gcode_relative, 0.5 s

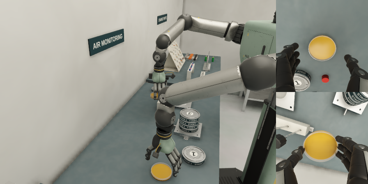R 573 -152 165, 0 1 -100, 1 100 1, 84, tips 0 -55 145, 23 42 147, 0 47 147, -23 42 147. L 606 293 56, 0 0 -100, 84 -54 0, 117, tips 0 69 145, 23 -67 147, 0 -67 147, -23 -67 147. Base. Camera 721 896 681, -2 -90 -43, -100 3 -1

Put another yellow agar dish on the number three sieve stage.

T1 G91 G1 X-87.2 Y84.5 Z0.8 A0.0 B0.0 C0.0 S69.2
T2 G91 G1 X-0.1 Y0.3 Z0.0 A0.0 B0.0 C0.0 S118.1
